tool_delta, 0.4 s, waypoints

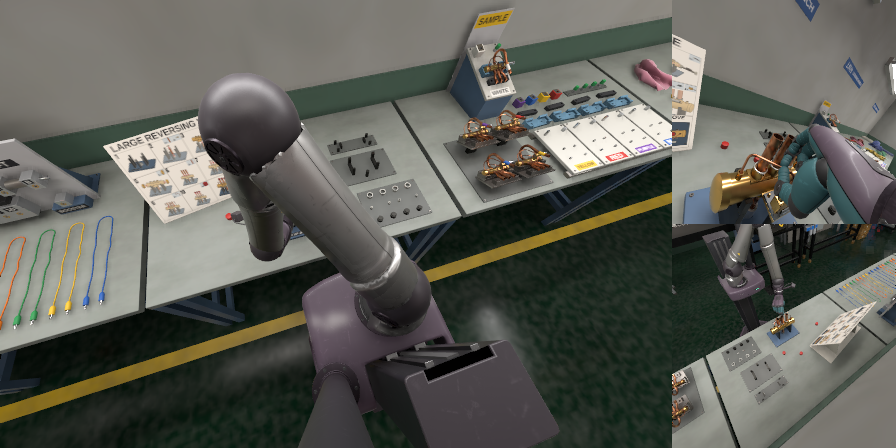R -127 649 417, 0 86 50, 39 -46 80, 0, tips 18 38 106, 19 51 108, 7 45 63, -11 43 56, -22 42 51. Base. Camera 822, 0 89 46, 100 0 0

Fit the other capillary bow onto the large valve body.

R498496508500500500500t500503499i501496497m500500500r500500500l501499501 B500500500
